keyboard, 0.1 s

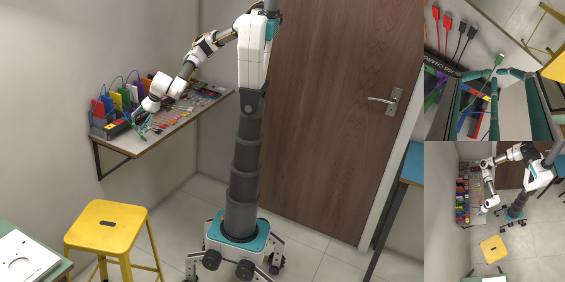R -307 856 1491, -40 90 18, -43 -1 -90, 13, tips 0 -13 200, 11 6 199, -11 6 199. Base. Camera 1737, 2 52 85, 100 -4 0

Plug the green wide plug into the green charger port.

> a2 f5 w1
